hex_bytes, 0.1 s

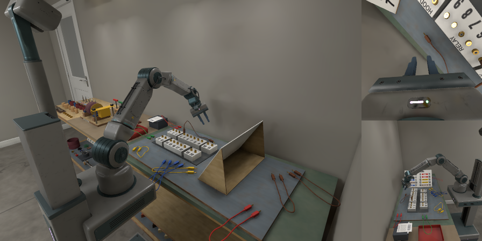R 147 477 1192, 46 89 3, -89 46 -3, 27. Base. Camera 629, -1 36 93, 100 4 0

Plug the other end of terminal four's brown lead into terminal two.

7F57F18577C484E724C15800800800
